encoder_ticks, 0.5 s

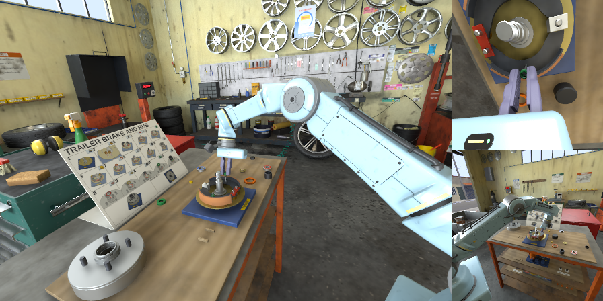R joints 10 55 11 57 -20 94 29, 694 -5 112, -16 31 -94, 89 46 0, 11. Torso joints 503. Base. Camera 137 382 451, 76 -55 -36, -61 -79 -8
2165,2673,2173,2702,1823,3117,2379,11,503,0,0,2048

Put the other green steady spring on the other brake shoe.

2165,2677,2172,2706,1828,3106,2380,0,503,0,0,2048
